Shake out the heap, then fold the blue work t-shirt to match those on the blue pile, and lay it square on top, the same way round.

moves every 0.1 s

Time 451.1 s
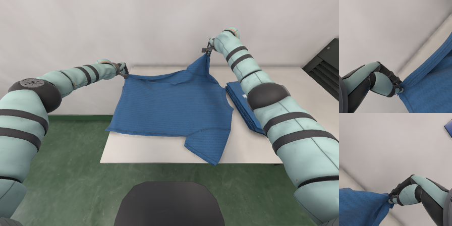C555 R560581413502593537504463593000t513534606i518543606m503540606e575558303 L435610404503594535493535407000t513471605i518458605m503459606e419552298 E500545

L493496504504500500500
L497497501
hold
hold
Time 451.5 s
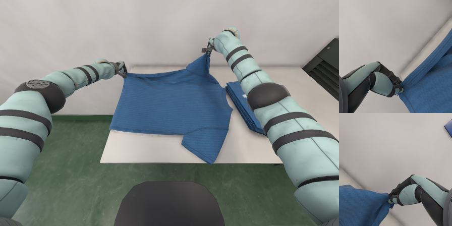C555 R560581413502593537504463593000t513534606i518543606m503540606e575558303 L434609406503593537493537407000t513471605i518458605m503459606e421553299 E500545

hold
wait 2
L501499495
hold
hold
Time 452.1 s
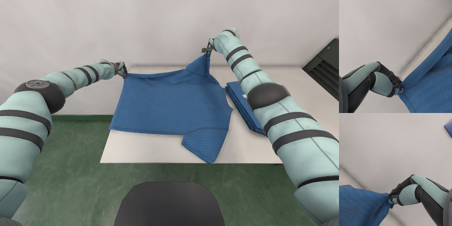C555 R560581413502593537504463593000t513534606i518543606m503540606e575558303 L434610406503593537493537407000t513471605i518458605m503459606e420553298 E500545

hold
hold
Li495530480
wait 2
L501499493502500500500
L503501490505501499500
L505502487508502498500e481518489
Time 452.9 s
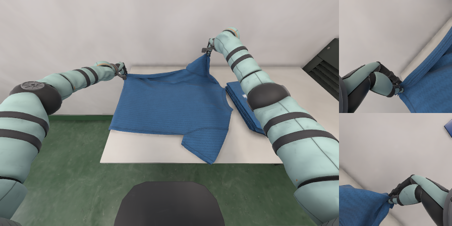C555 R560581413502593537504463593000t513534606i518543606m503540606e575558303 L434610405503592539493539408000t513471605i518458605m503459606e417554297 E500545

L504502487511502499500
L503502488512502499500
L502503489512502499500
L503502491512503499500
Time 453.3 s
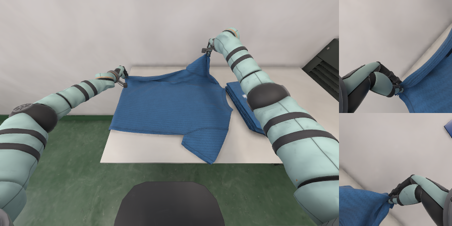C555 R561581413502593537504463593000t513534606i518543606m503540606e575558303 L436611400506584555491555417000t513471605i518458605m503459606e409568289 E500545

L503502492512503498500
L504503493512502498500
L503503493512501498500
L504503494512502499500
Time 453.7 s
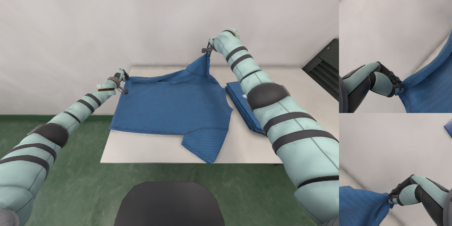C555 R560581413502593537504463593000t513534606i518543606m503540606e575558303 L437612398510573568491569428000t513471605i518458605m503459607e410584282 E500545

L504503494512502499500
L503503495510501499500
L502503496507500499500
hold
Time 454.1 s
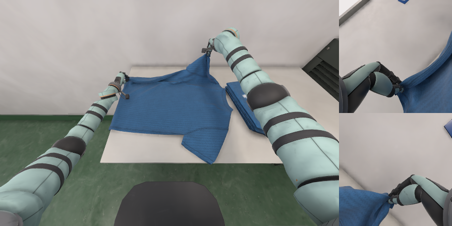C555 R560581413502593537504463593000t513534606i518543606m503540606e575558303 L438614397513562577490578438000t513471605i518458605m503458607e420596277 E500545

hold
L501498498501500500500
hold
hold
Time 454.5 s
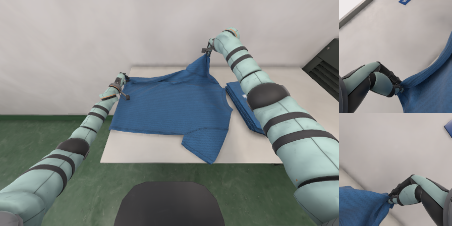C555 R560581413502593537504463593000t513534606i518543606m503540606e575558303 L438614397513561578491579439000t513471605i518458605m503458607e421597277 E500545

hold
hold
L500497499
L500496500
hold
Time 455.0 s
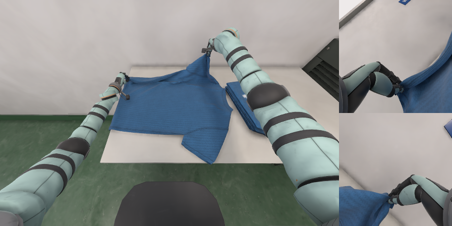C555 R560581413502593537504463593000t513534606i518543606m503540606e575558303 L438614398513561578491579439000t513471605i518458605m503458607e421597277 E500545

L501497499
hold
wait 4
L500498499t506457473i495529481
Lt503469485i497518490m501509493
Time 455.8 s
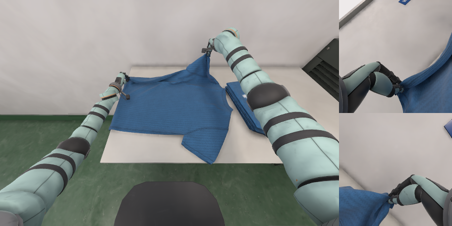C555 R560581413502593537504463593000t513534606i518543606m503540606e575558303 L438614398513561578491579439000t513471605i518458605m503458607e422597277 E500545

Lt501490496i499498499m500496498
L500497498t499503500i499488501m500489500
Lt499505500i499490499m501490499
Lt499507500i500491499m501492499
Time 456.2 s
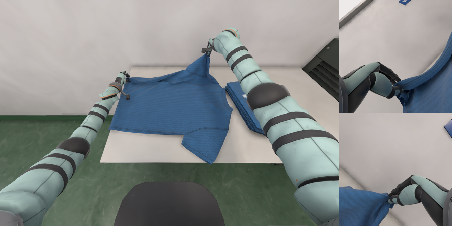C555 R560581413502593537504463593000t513534606i518543606m503540606e575558303 L438614398513561578491579439011t513472604i517448605m503448605e422597277 E500545

Lt500504500i500497499m500497499
Lt500501500i500500501m499500500
Lm500501500
Li500501500
hold
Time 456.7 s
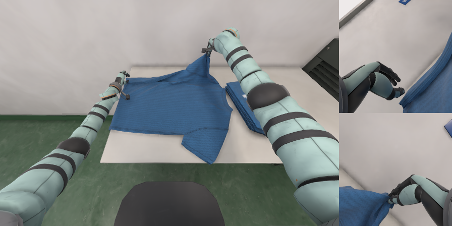C555 R560581413502593537504463593000t513534606i518543606m503540606e575558303 L438614398513561578491579439015t512475604i517447606m503447605e422597277 E500545

hold
hold
R500497492 L499494498498500500500t500504500i500496500m500496500
R499496485 L499490497497500501500t500507500i500493500m500493500
R500496478 L499486496495499501500i500494500
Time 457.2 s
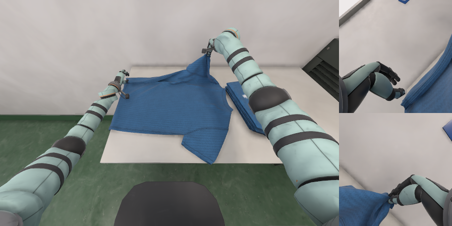C555 R560580410502593537504463593000t513534606i518543606m503540606e578561301 L438612398512563576490577437021t512478605i518444605m504444605e418595277 E500545

R500496473e524519489 L497486494493499501500
R500497471 L496488493492499501500e471466508
R499498471 L496490493492499501500
R499498472 L496490494492499502500
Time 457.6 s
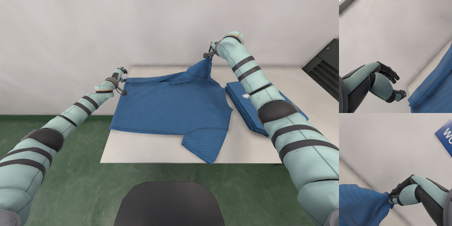C555 R560580399502593538504462592000t513534606i518543606m503540606e589570296 L436608395510571569491570429028t512481604i518440605m504440605e405582279 E500545

R499500473 L497491494491499502500
R500501473500500500500 L497492494492500501500
R500502473501500500500 L497493493493500501500
R500504473 L497492493494500501500
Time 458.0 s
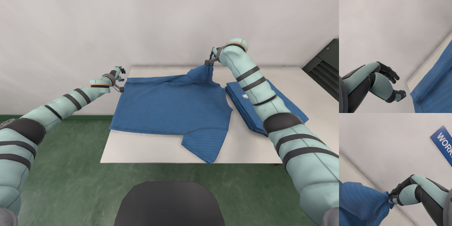C555 R560580387502592539504461592000t513534606i518543606m503540606e595577290 L435606393507579561490561422028t512481604i518440605m504440605e399571281 E500545

R500507473 L497492493494501501500
R499510474501499500500 L498493493494501500500
R499511474 L499494493494500500500
R500512475500500500500 L499494493494500501500
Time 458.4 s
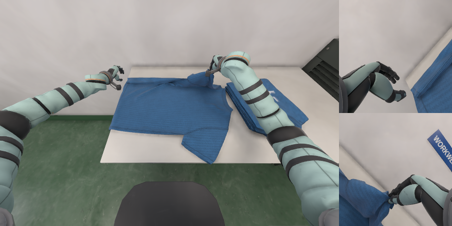C555 R559585376502591540503460591000t513534606i518543606m503540606e600584283 L434604390507584554490554417028t512481604i518440605m504440605e396562282 E500545

R500512476 L499495493494500501500
R500513476500500500500 L499497494494500501500
R499513477501500500500e508511485 L500497494494500501500
R499514478 L501497494494499501500
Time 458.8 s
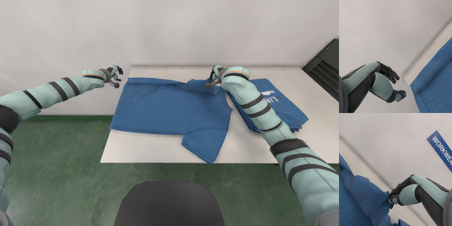C555 R559591366502591541503459591000t513534606i518543606m503540606e604590276 L433603387506589546489546412028t512481604i518440605m504440605e395555283 E500545

R499515478 L501497495495499500500
R499517479 L500498495495499500500
R499518480 L500498494495499501500
R500519481 L501498495495499501500e504488505
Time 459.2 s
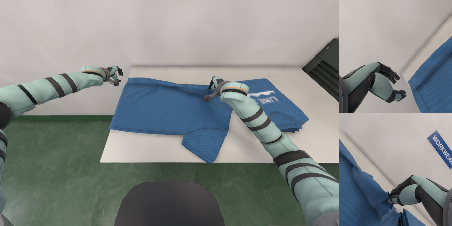C555 R559599357502591542503458591000t513534606i518543606m503540606e606596268 L433603385504592539490539409028t512481604i518440605m504440605e395551283 E500545

R500520483 L501498495495499501500
R499520486499500500500 L501497496496499501500
R499521488498500500500 L501497496496499500500
R498522490498500500500 L500498496495499500500
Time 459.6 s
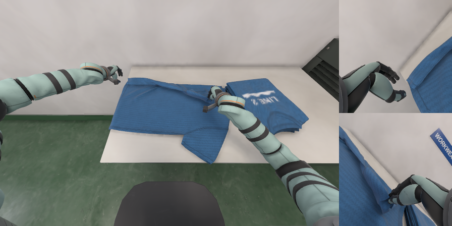C555 R558607352502591541503459591000t513534606i518543606m503540606e607600261 L433603384503594534491534406028t512481604i518440605m504440605e396547285 E500545

R498522491498500501500e501504491 L500498497496499500500
R499519493 L501499498497499500500
R500514496499500500500 L501498498498499501500
R500507498
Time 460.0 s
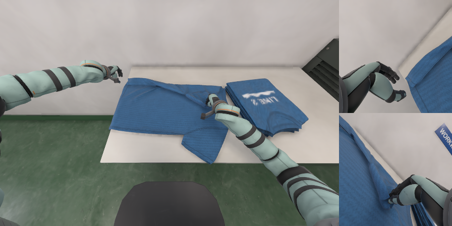C555 R558617348501592538504462592000t513534606i518543606m503540606e607603257 L433603383502596528493528404028t512481604i518440605m504440605e397545286 E500545

hold
hold
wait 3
R500498500 L500499499
hold
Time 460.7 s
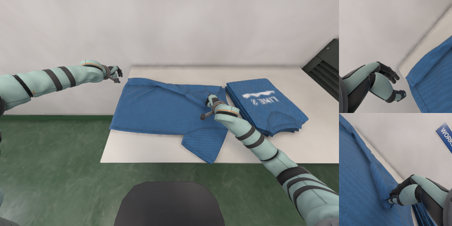C555 R557618349501593538504462592000t513534606i518543606m503540606e607603257 L433603383502596528493528404028t512481604i518440605m504440605e397545286 E500545

hold
hold
R501492502 L503498498
R501485505 L506498497501500499500
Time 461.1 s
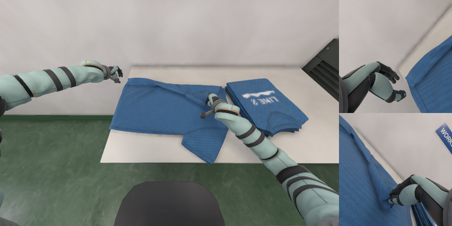C555 R558616350501593538504462592000t513534606i518543606m503540606e607602258 L434603383502596528493528404028t512481604i518440605m504440605e397545286 E500545

R501479508 L508499495503500499500
R501473511 L510499495504501500500
R501472512 L512499495504501500500
R501473514 L512499495504501499500
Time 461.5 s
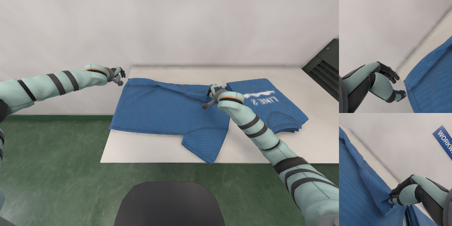C555 R558605355501593538504462592000t513534606i518543606m503540606e606599265 L438603381503594533492533406028t512481604i518440605m504440605e396548285 E500545

R501474515e498485521 L512499495504501499500
R501474515500500500500e498484521 L513498496504500500500
R502475516 L514498496504500500500
R502476518 L514499496504501499500
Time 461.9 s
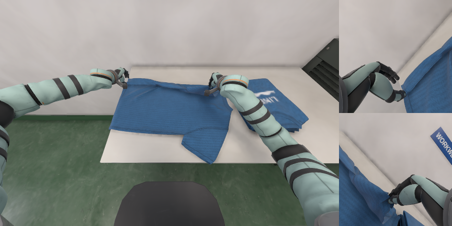C555 R558595362501593537504463593000t513534606i518543606m503540606e604593273 L444603380504592539492539408028t512481604i518440605m504440605e396551284 E500545

R501476519 L514500496504502499500
R500477520 L515501496504501500500
R500478522 L515500497505501500500
R501478523 L515500497505501499500
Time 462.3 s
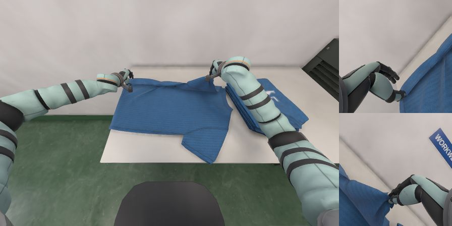C555 R558586371501593537504463593000t513534606i518543606m503540606e601586282 L450604379505590544490544411028t512481604i518440605m504440605e397556285 E500545

R501480523 L516500497504501499500e506508503
R502482523 L516501496504501500500t500501500i500499500m500499500
R502485523 L516500496504501500500
R501487524 L517500496504501499500
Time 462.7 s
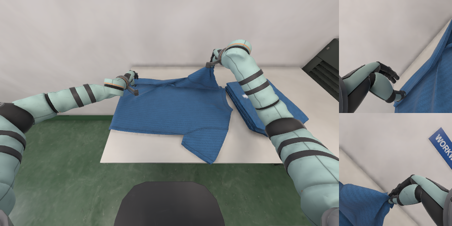C555 R559579384501593537504463593000t513534606i518543606m503540606e597579289 L458604378506586550489550414030t512482604i518439605m504439605e400560286 E500545

R501488525 L518500496505502499500
R501489526 L517501496505502500500
R501490527 L517501496504501499500
R501491527 L518500496504501499500
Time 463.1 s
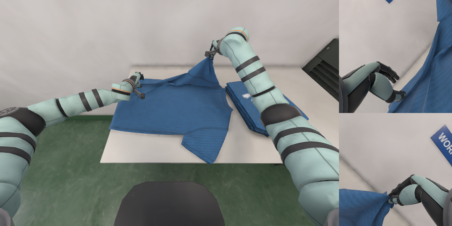C555 R559575394501593537503463593000t513534606i518543606m503540606e590571295 L465605377508583555488555417030t512482604i518439605m504439605e403565286 E500545

R502493522 L514500497504501500500e508507504
R502495515 L510500497503501500500
R501497507 L506499498
L502498498
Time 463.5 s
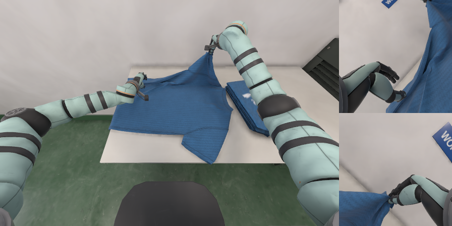C555 R560573402501593537503463593000t513534606i518543606m503540606e586565299 L469605377509581558487559420030t512482604i518439605m504439605e405567287 E500545

hold
hold
hold
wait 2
R500499498
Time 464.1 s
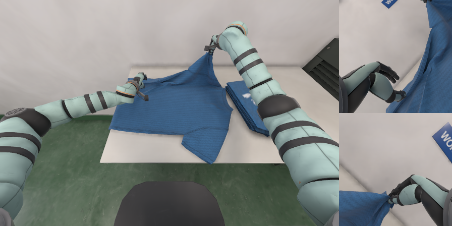C555 R560573402501593537503463593000t513534606i518543606m503540606e586565299 L469605377509581558487559420030t512482604i518439605m504439605e405567287 E500545

hold
hold
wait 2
L494499501t501506500i500494500m500495500
L487499503501500499500t501510500i500490500m500490500
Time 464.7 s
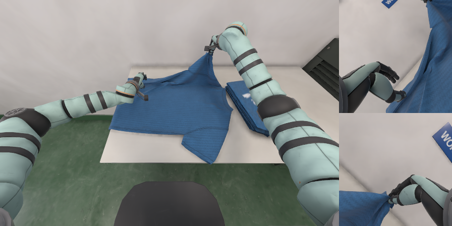C555 R560574402501593537503463593000t513534606i518543606m503540606e586565299 L468605377509581558487558420032t512483604i518438605m504438605e404567287 E500545

L479501506502500499500t500509500
L474502509502500500500m500495500
L474504510503500500500
L475505510503500500500t500501500
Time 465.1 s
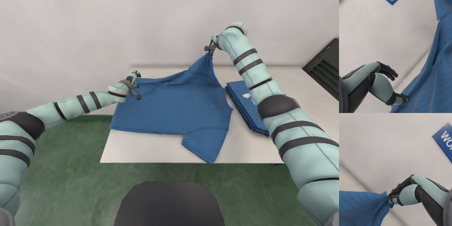C555 R560574402501593537503462593000t513534606i518543606m503540606e586565299 L458607381510579560488561422049t513492604i518430605m504430605e401568284 E500545

L477506511502500500500e500503498
R500498498 L479507512502500499500e503505499
L480508512503500499500e505508500
L481509513e507510501
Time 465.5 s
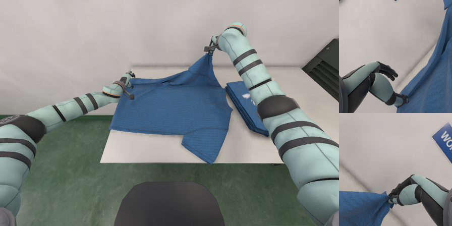C555 R560574402501593537503462593000t513534606i518543606m503540606e586566299 L448611387511577563488564424050t513492604i518430605m504430605e401571283 E500545

L482510514
L484512514
L488510512
L493507508
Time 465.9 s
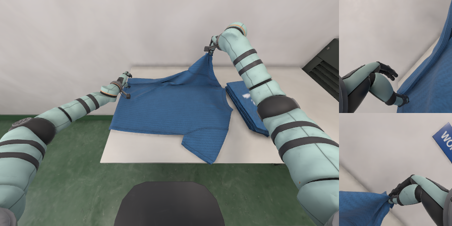C555 R560574402501593537503463593000t513534606i518543606m503540606e586565299 L441617393511577563488564424050t513492604i518430605m504430605e405575283 E500545

L497503504
L499499500
hold
hold
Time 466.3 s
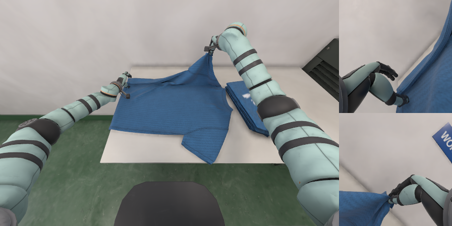C555 R560574402501593537503462593000t513534606i518543606m503540606e586565299 L440618395511577563488564424050t513492604i518430605m504430605e407577284 E500545

hold
hold
L501498501
L500498503
L500497506
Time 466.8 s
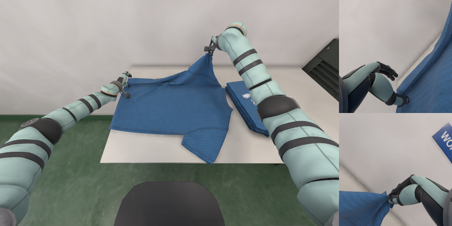C555 R560574402501593537503462593000t513534606i518543606m503540606e586565299 L440618396511577563488564424050t513492604i518430605m504430605e408577284 E500545

L500497509
L501497509
L501497509
L500497509
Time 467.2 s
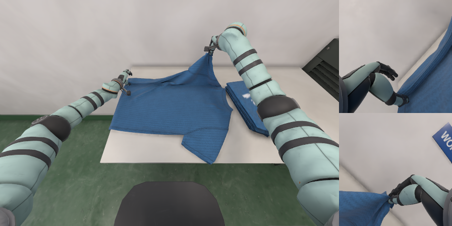C555 R559574402501593537503463593000t513534606i518543606m503540606e586565299 L440618401511577563488564424050t513492604i518430605m504430605e413578287 E500545

L500497508
L500496509
L501497508
L501498505
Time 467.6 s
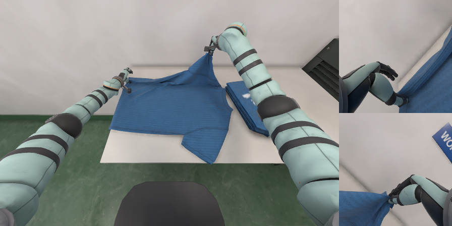C555 R560574402502593537503463593000t513534606i518543606m503540606e586565299 L440618406511577563488564424050t513492604i518430605m504430605e420579290 E500545

L501498503
hold
hold
hold
hold
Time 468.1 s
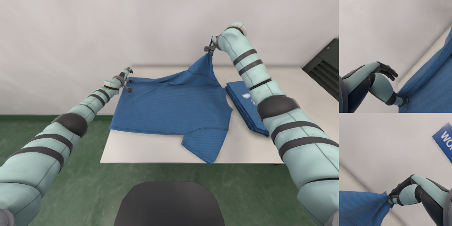C555 R560574402501593537503462593000t513534606i518543606m503540606e586566299 L440618407511577563488564424050t513492604i518430605m504430605e424580291 E500545

L500497497
hold
Lt500495500i500505500m500505500
hold
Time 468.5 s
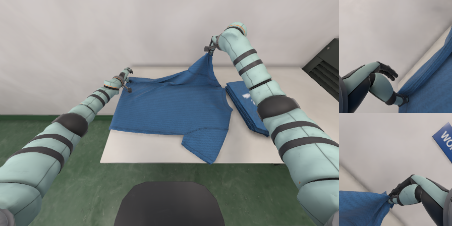C555 R560574402501593537503463593000t513534606i518543606m503540606e586565299 L440618407511577563488564424045t513490605i518432605m504432605e424580291 E500545

Lt500495500i500505500m500505500
Lt500496500i500505500m500505500
Lt500496500i500505500m500505500
Lt500496500i500505500m500505500
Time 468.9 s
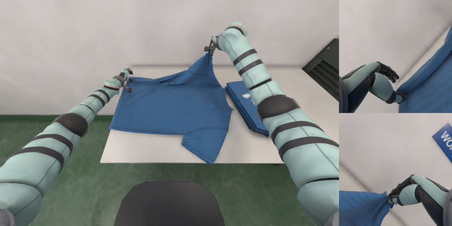C555 R560574402501593537503463593000t513534606i518543606m503540606e586565299 L440618407511577563488564424034t513485605i518438605m504438605e424580291 E500545

Lt500496500i500505500m500505500
Lt500496500i500505500m500505500
Lt500496500i500505500m500505500
Lt500495500i500505500m500505500
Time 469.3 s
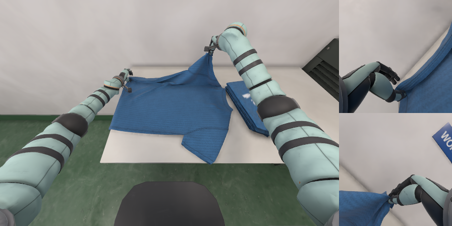C555 R560574402501593537503463593000t513534606i518543606m503540606e586565299 L440618407511577563488564424024t513481605i518444605m504444605e424580291 E500545

Lt500495500i500505500m500505500
Lt500495500i500505500m500505500
Lt500495500i500505500m500505500
Lt500495500i500505500m500505500
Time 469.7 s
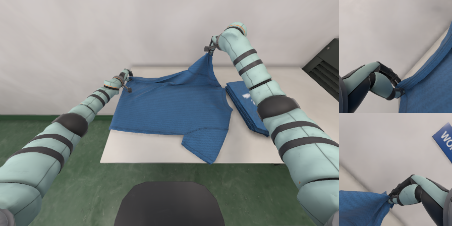C555 R560574402501593537503463593000t513534606i518543606m503540606e586565299 L440618407511577563488564424012t513475605i518450605m504450605e424580291 E500545

Lt500495500i500505500m500505500
Lt500495500i500505500m500505500
Lt500495500i500506500m500505500
Lt500494500i500506500m500505500
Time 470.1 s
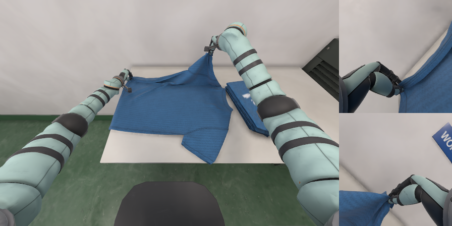C555 R560574402501593537503463593000t513534606i518543606m503540606e586565299 L440618407511577563488564424001t513470605i518456606m504456606e424580291 E500545

Lt500494500i500506499m500506500
Lt500493499i500506498m500506499
Lt500489496i499507497m500505497
Lt503470486i498518491m501511493
Lt506457474i496527484m502516490
